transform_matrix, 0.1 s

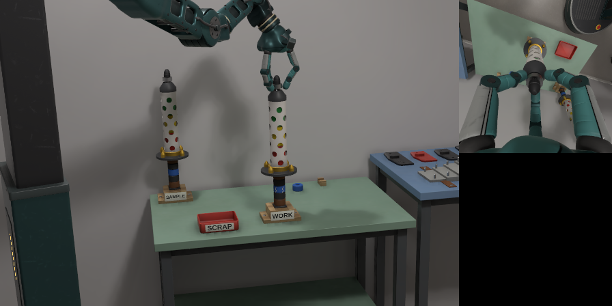R 588 326 394, 0 0 -100, -88 47 0, 35, tips 0 -26 152, 23 13 152, -23 13 152. Base. Camera -251 -1392 721, 36 90 -26, 92 -38 -4
matrix: -0.469 -0.883 -0.001 0.588 -0.883 0.469 0.000 0.326 0.001 0.001 -1.000 0.394; gripper: 0.035; thumb: 0.000 -0.026 0.152; index: 0.023 0.013 0.152; middle: -0.023 0.013 0.152
base: 0.000 0.000 0.000

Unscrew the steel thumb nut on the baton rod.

matrix: -0.690 -0.724 -0.002 0.589 -0.724 0.690 0.002 0.326 0.000 0.003 -1.000 0.394; gripper: 0.030; thumb: 0.000 -0.023 0.152; index: 0.020 0.012 0.152; middle: -0.020 0.012 0.152
